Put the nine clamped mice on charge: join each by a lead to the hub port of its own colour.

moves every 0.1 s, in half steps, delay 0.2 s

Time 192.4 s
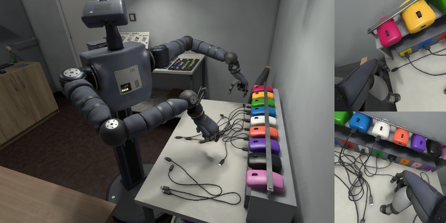C531 R537645432494593536581525446050t515502624i515591625m506543574r490540566l479539559e451599384 L600646533473596502406473519050t515498624i515409625m506457574r490460566l479461559e529577588

hold
hold
hold
hold
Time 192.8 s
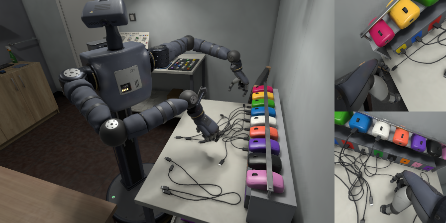C531 R537645432494593536581525446050t515502624i515591625m506543574r490540566l479539559e451599384 L600645535471595511411468533050t515498624i515409625m506457574r490460566l479461559e531577587

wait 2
L500508487497492495500
L502518473497482489500
L502528459497472484500
L502534448496464480500
L502542446496464480500
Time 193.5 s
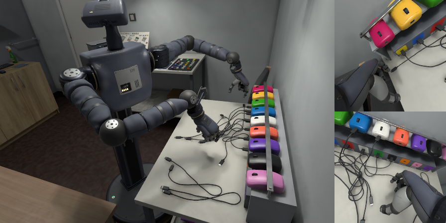C531 R537645432494593536581525446050t515502624i515591625m506543574r490540566l479539559e451599384 L600648532474596508408472528050t515498624i515409625m506457574r490460566l479461559e531577587

L502546453497470482500
L501544471499482489500
L500538492
L499526502500498500500
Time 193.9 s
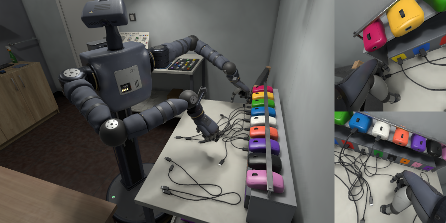C531 R537645432494593536581525446050t515502624i515591625m506543574r490540566l479539559e451599384 L601656521486599501401486504050t515498624i515409625m506457574r490460566l479461559e537577582

L499514502
L498510499e499508497
L498508499
L500504500
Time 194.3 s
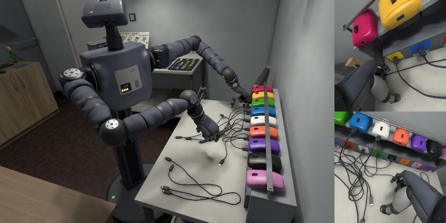C531 R537645432494593536581525446050t515502624i515591625m506543574r490540566l479539559e451599384 L601663520488599500401488501050t515498624i515409625m506457574r490460566l479461559e540577580

L500504500
hold
hold
L487504507
L477504512
